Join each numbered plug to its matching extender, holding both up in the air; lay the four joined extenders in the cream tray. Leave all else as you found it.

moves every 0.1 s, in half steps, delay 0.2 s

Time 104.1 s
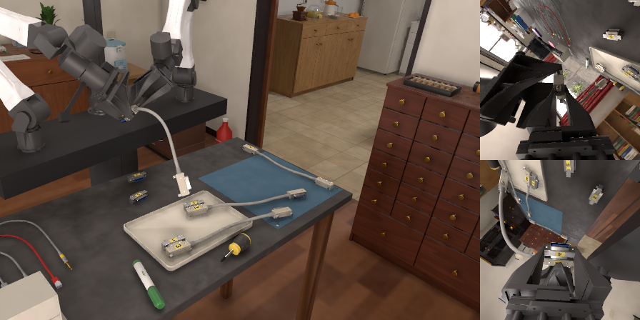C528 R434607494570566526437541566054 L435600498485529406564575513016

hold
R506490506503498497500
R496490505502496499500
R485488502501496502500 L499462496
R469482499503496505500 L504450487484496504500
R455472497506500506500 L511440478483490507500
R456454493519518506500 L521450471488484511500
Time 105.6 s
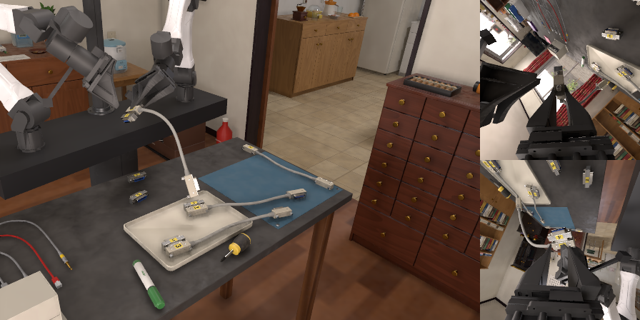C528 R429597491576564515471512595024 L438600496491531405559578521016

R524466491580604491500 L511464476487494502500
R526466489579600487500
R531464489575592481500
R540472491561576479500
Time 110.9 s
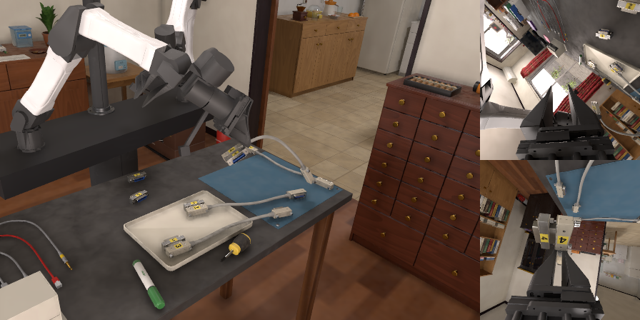C528 R518609464579556525460516590010 L439597505492532406558578521029

R401650461487488569500
R382640455484488579500
R403620447481490569500
R432604443480492552500
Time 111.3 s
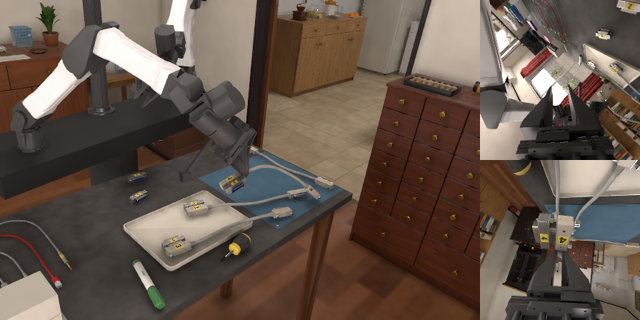C528 R510629459562574526452510587010 L439597505492532406558578521029

R441606453487492542500
R439616469493494538500
R445614475
R460604475
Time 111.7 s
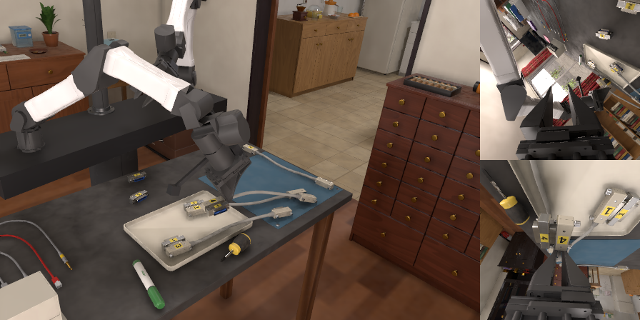C528 R503643454544587523448504585010 L439597505492532406558578521029

R474584475496500511500
R482568478495500509500
R484560483496500507500
R483556486498500508500
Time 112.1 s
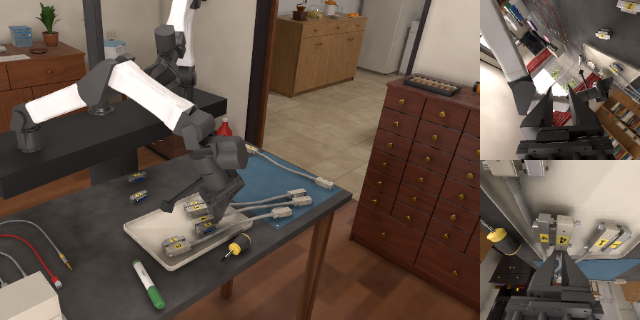C528 R498653452537590524447499585010 L439597505492532406558578522029

R483552488
hold
hold
hold
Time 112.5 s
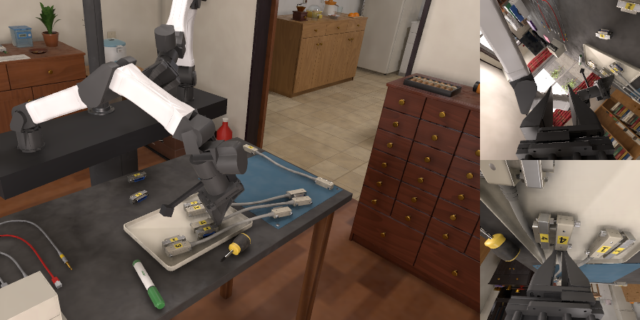C528 R498656452536590524447499585010 L440597505492532406558578522029

R483542488498500508516 L526520525516496490500
R483536488 L553532537530494478500
R483508488496500505500 L591552566548490467500
R485476489495500503500 L624562588563486457500
R489444488498498499500 L645568601574486456500
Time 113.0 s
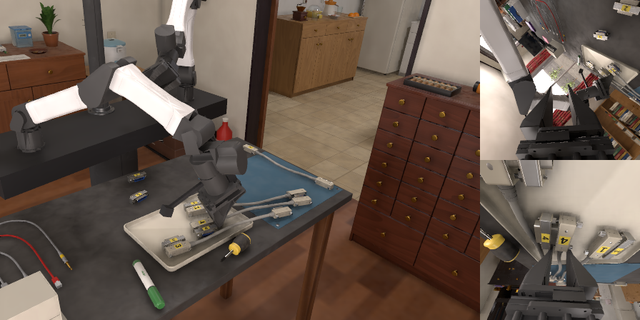C528 R498656452536590524447499585026 L441599507493535407559577524029

R493414489499498496500 L656572611582488458497
R491392487500498494500 L655574615584494465500
R495380484 L650576617583500473500
R504384480498498487500 L646578618584504484500
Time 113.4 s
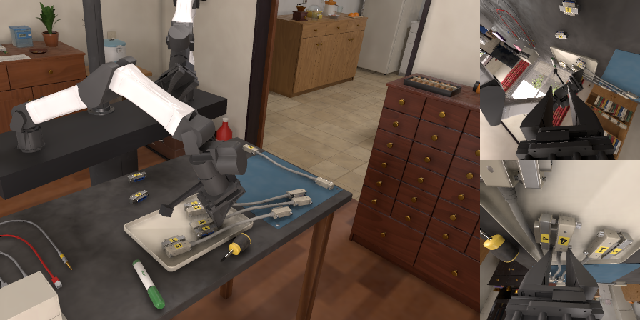C528 R497655452536590524447498585026 L458606516508558419567557547026

R512402483496498484500 L641582621584506492500
L638580622581508502500
L637578619578510511500
L631576613573512520500
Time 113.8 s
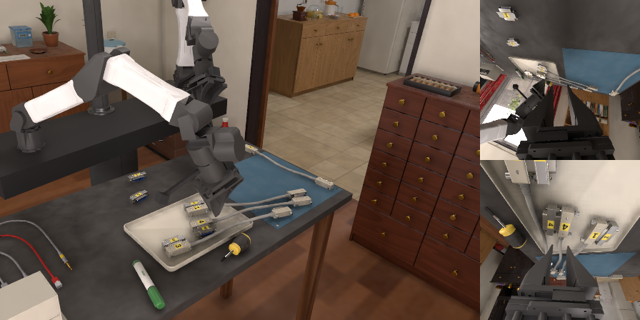C528 R496644450537590523448500585026 L484617530520583447568527568026

L626576608569514527500
L628576606565514533500
L632576603559512533500
L622578588547508531500
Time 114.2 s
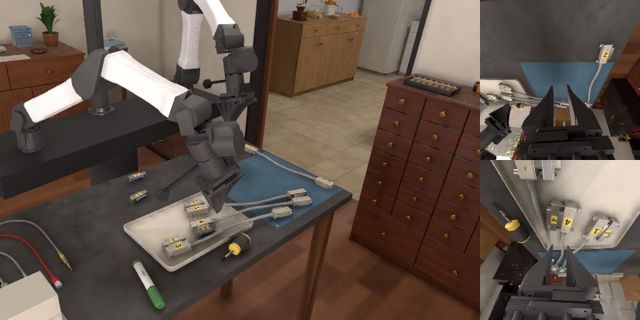C528 R497643450538590523448500585026 L503626542516595473566509574026

L605584568534504525500
L568588552524502518500
L531588537515502513500
L507570525510504509500
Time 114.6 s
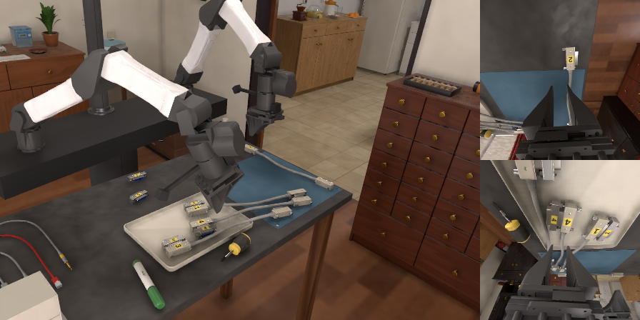C528 R497643450538590523448500585026 L525639553503600497565501576026

L500546513507504504500
L500530506
hold
hold
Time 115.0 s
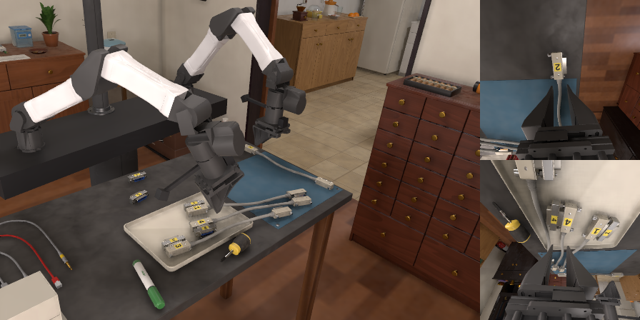C528 R497643450538590523448500585026 L527647557498600501565500576026

hold
L498528501502506501500
L496538493502508501500
L495554490498508499500
L491566489498508501500
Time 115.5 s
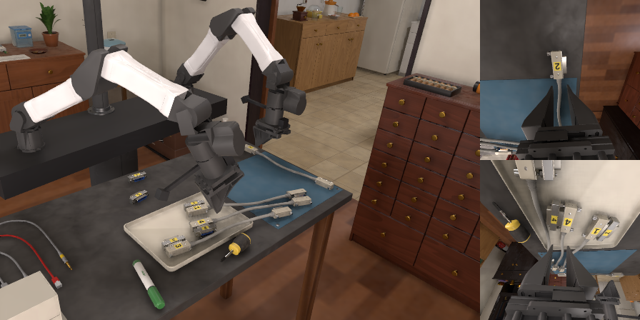C528 R497643450538590523448500585026 L527648556499600501565500576026

L485570493499508504500
L480564498
L479554500502508507500
L479542502
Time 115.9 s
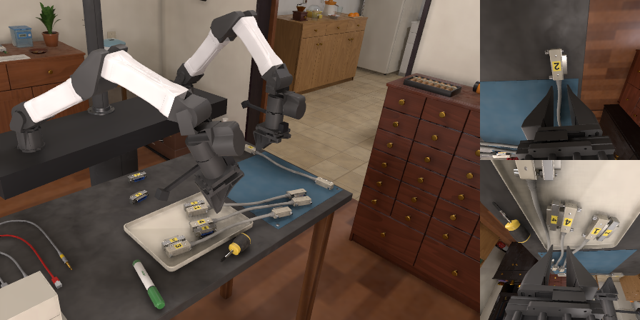C528 R497643450538590523448500585026 L527653555499600500566501575026

hold
hold
L483522501501504504474
hold
